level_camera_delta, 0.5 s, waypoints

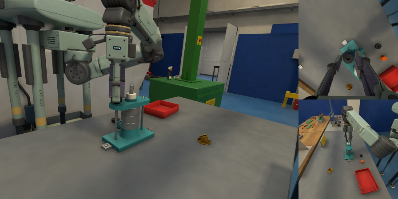R -83 113 449, 0 100 0, -15 0 99, 37. Base. Camera 273, 2 27 96, 100 -7 0

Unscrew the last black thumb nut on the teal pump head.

R500500500500619500500 B500500500
